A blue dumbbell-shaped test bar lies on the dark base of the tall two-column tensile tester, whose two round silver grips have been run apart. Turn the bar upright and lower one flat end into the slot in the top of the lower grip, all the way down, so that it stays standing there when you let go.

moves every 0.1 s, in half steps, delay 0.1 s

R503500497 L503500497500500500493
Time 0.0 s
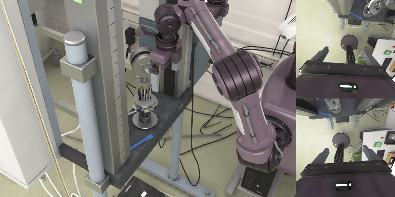C543 R556691542500600500553500585110e633631536 L512691477500600500553500585110e548631409

L500506503503502500500
L494518508504504502486e486506491
R501498499 L484536515510506502500e471514481
L477550525517508503492e441532470
L471566533524508505500e409556460
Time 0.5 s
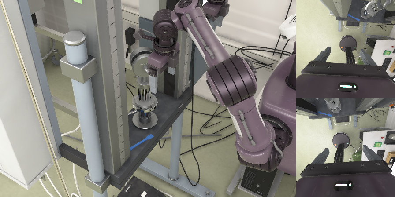C543 R556691542500600500553500585110e632631536 L509697480499600505556496583090e545633406

L462582539531508506493e398576454
L462592544535508508500e398596451
L468596547539506509493e415598454
L476596550541506511500e442586459
L487594553539506512493e457574469
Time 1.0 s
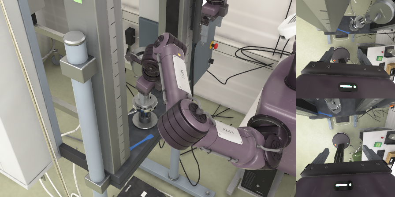C543 R555691542500600500553500585110e632631536 L499722492494593535563476574076e520654394

L496592556538504514500e461568482
L501590559538502517494e459576492
L504588560536498518500e460582502
L504586554536492518493e467572515
L503584544534482518500e468578519
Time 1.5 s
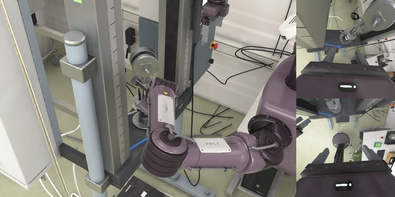C543 R556691542500600500553500585110e633631536 L498750510481571567568460562056e508677391

L503584530528474518493e470584529
L501582518524466516500e474588536
L498578507519458515493e478588546
L503570503520452512500e484584559
L510564502520448509500e491584578
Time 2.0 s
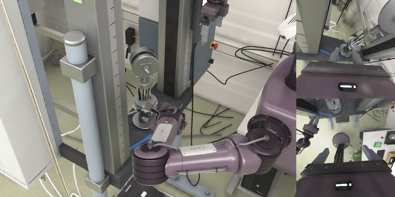C543 R556691542500600500553500585110e633631536 L497770515451553569553455572042e502696399

L511546500514460506500e499570559
L508520500e502552523
Le506542489
Le508542482
L503498494501500501500e510544482
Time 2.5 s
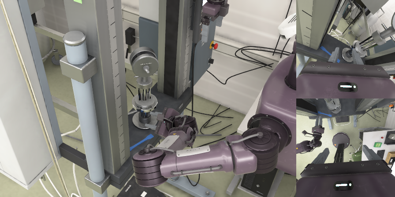C543 R556691543500600500553500585110e633631536 L499778516435546561538450578042e501713408

L506504500501494501495e511544497
L522524515509476497500e505534569
L539542526513458493500
L540548528506452486500
L529548522495456477500
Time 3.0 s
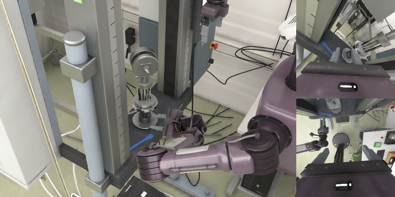C543 R556691542500600500553500585110e632631536 L504784519425545548518444581037e504723420

L508546506487460471500
L492542494484464466500
L483536491483470459500
L482532495484474454500
L483528502489478450500
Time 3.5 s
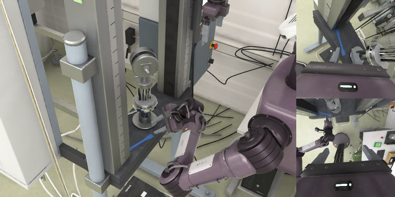C543 R556691542500600500553500585110e633631536 L503796520434574513471459587037e523753425

L486524505493480446500
L487524501497482445500
L490524498499482446500
L493522496500486453500
L493518496501490460500
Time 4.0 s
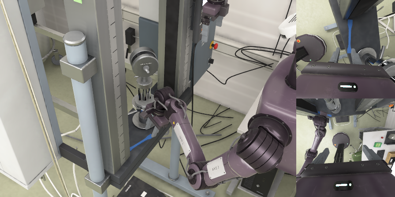C543 R556691543500600500553500585110e632631536 L500804521480598500442488581037e546765438

L494512497502494470500
L497504500502496482500
L499500499500496492500
hold
L502496496501500501500
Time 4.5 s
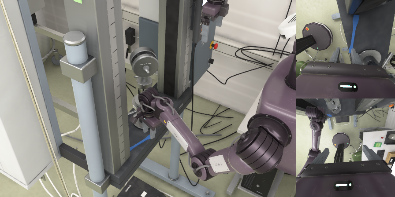C543 R556691543500600500553500585110e633631536 L499807521501600500437501578037e550763448

hold
L500498497
L499500499
L490504498
L480510500
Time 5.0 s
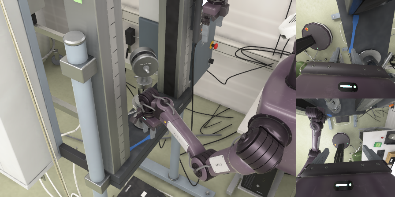C543 R556691542500600500553500585110e633631536 L498807521500600500437500578037e550763447

L469522502
L463532502
L469540499
L477544499
L487540498
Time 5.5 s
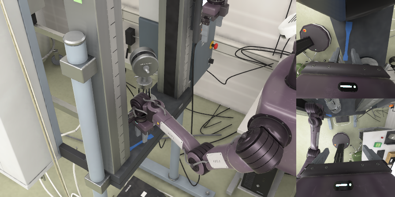C543 R556691543500600500553500585110e633631536 L490816522500600500437500578037e547759451

L496530498
L502524496e492498500
L502516496
L500508494
hold
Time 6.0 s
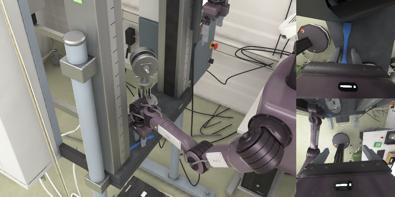C543 R557691542500600500553500585110e633631536 L489822523500600500437500578037e546758452

hold
L500504494
L500500494500500500463
hold
hold
